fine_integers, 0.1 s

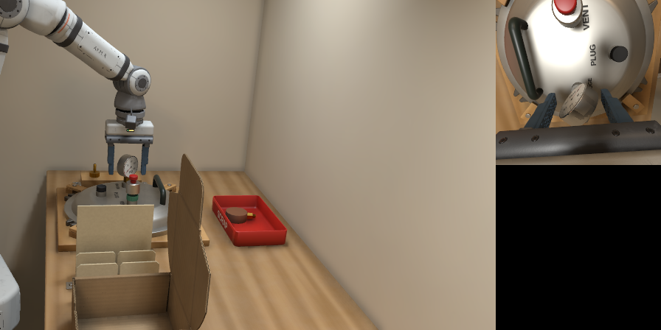R 476 100 108, 0 -1 -100, -95 31 0, 68. Camera -118 -1182 615, 57 76 -31, 82 -57 11
47581,9973,10790,18415,-25309,127,6755

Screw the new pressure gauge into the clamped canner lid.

47579,9969,10796,23785,-20287,34,6755
